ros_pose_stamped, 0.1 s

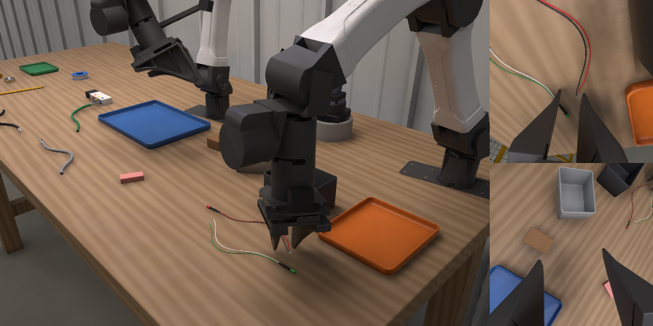R 246 -185 165, -1 56 -83, 76 54 36, 75. L 431 155 19, 15 11 -98, -73 69 -3, 26. Camera 870 436 415, -70 -56 -46, -62 79 -2
right_pose: {position: {x: 0.2465, y: -0.1852, z: 0.1650}, orientation: {x: -0.396, y: -0.870, z: -0.266, w: 0.125}}
right_gripper: {position: 0.0750}
left_pose: {position: {x: 0.4306, y: 0.1549, z: 0.0186}, orientation: {x: -0.396, y: 0.914, z: 0.021, w: 0.089}}
left_gripper: {position: 0.0262}

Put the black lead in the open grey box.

left_pose: {position: {x: 0.4303, y: 0.1550, z: 0.0132}, orientation: {x: -0.396, y: 0.914, z: 0.021, w: 0.089}}
left_gripper: {position: 0.0142}
